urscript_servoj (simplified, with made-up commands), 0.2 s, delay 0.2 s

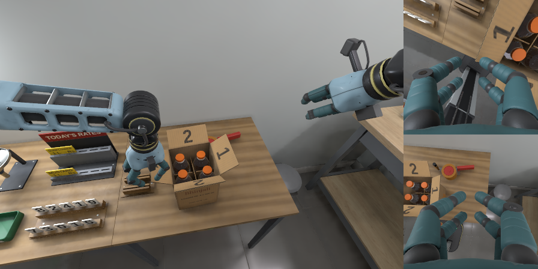R joints 121 82 -97 130 -91 76 -55, 458 -269 479, 56 15 -82, 26 -97 0, 12, tips 19 -14 131, 19 14 131, -19 14 131, -19 -14 131. L joints 110 39 -114 120 -83 83 17, 379 146 308, -2 17 -98, 51 -85 -16, 25, tips 19 20 131, 19 -21 131, -19 -21 131, -19 21 131. Torso joints 901. Base. Head 0 48. Camera 127 -6 750, 67 0 -74, 0 -100 0
right: servoj([2.1114, 1.4274, -1.6919, 2.2617, -1.5878, 1.3313, -0.9609])
right: rq_move(228)
right: set_thumb([0.019, -0.014, 0.131])
right: set_index([0.019, 0.014, 0.131])
right: set_middle([-0.019, 0.014, 0.131])
right: set_ring([-0.019, -0.014, 0.131])
left: servoj([1.9239, 0.6874, -1.9863, 2.0999, -1.4450, 1.4500, 0.3024])
left: rq_move(198)
left: set_thumb([0.019, 0.020, 0.131])
left: set_index([0.019, -0.021, 0.131])
left: set_middle([-0.019, -0.021, 0.131])
left: set_ring([-0.019, 0.021, 0.131])
set_torso([0.901])
set_base([0.000, 0.000, 0.0000])
set_head([-0.0009, 0.8372])

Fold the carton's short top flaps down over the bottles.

right: servoj([2.1155, 1.4404, -1.6885, 2.2726, -1.5849, 1.3346, -0.9630])
right: set_thumb([0.019, -0.015, 0.131])
right: set_index([0.019, 0.014, 0.132])
right: set_middle([-0.019, 0.015, 0.132])
right: set_ring([-0.019, -0.015, 0.132])
left: servoj([1.9272, 0.6867, -1.9845, 2.1095, -1.4438, 1.4517, 0.3128])
set_base([0.002, 0.001, -0.0032])
